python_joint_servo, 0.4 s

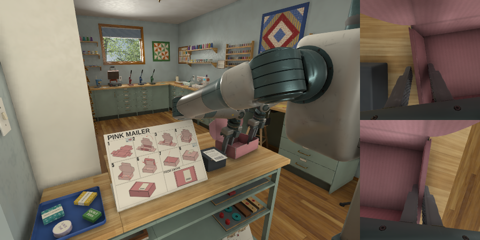R joints 89 39 -124 103 -112 50 59, 616 -230 39, 20 6 -98, 26 -97 0, 9. L joints 69 13 -97 96 -124 83 103, 573 -10 32, 20 6 -98, 26 -97 0, 34. Torso joints 814. Base. Camera -245 599 544, 89 -34 -30, -37 -93 -1
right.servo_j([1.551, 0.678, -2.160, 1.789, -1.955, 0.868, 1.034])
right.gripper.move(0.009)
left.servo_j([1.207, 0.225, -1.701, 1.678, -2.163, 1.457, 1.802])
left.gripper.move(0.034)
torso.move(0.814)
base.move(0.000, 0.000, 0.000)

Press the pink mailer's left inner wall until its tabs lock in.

right.servo_j([1.551, 0.680, -2.160, 1.790, -1.954, 0.866, 1.029])
right.gripper.move(0.000)
left.servo_j([1.215, 0.227, -1.696, 1.674, -2.154, 1.459, 1.791])
